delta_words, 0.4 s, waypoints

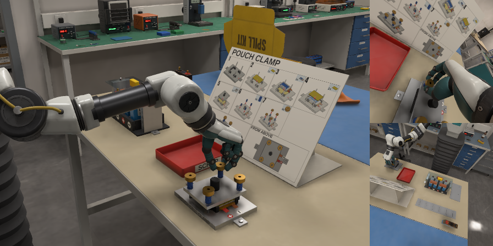R 81 442 773, 0 100 0, 90 -1 44, 14, tips 19 31 124, 25 61 125, 2 58 124, -10 43 56, -22 42 51. Base. Camera 514, 0 40 92, 100 1 0

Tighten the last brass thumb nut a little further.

R right 1 tipnear 1 open 5t500495500i501504500m500502500r500500500l501499500 B500500500
